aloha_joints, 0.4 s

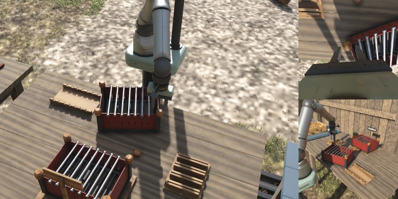R joints -37 33 -10 93 7 55 16, 522 270 181, 0 0 -100, 13 -99 0, 44. Torso joints 582. Base. Camera 1508 587 1189, -69 -26 -68, -38 93 3
[-0.640, 0.577, -0.181, 1.620, 0.122, 0.956, 0.285, 0.40, 0.582, 0.000, 0.000, 0.000]

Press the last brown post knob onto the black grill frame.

[-0.565, 0.741, -0.199, 1.423, 0.161, 0.994, 0.196, 0.45, 0.582, 0.000, 0.000, 0.000]
